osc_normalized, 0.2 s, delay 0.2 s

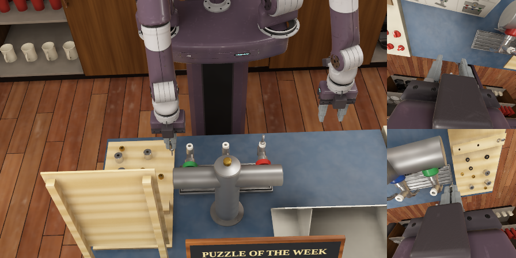R 395 -153 266, 0 -1 -100, 0 -100 1, 7. L 352 315 317, -1 0 -100, -1 -100 0, 44. Base. Camera 1235 -33 1326, -64 -4 -76, 0 100 -5

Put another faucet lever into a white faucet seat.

[-0.002, 0.257, 0.094, -0.006, 0.002, 0.000, 1.00, 0.000, 0.000, 0.000, 0.000, 0.000, 0.000, 0.07, 0.000, 0.000, 0.000]
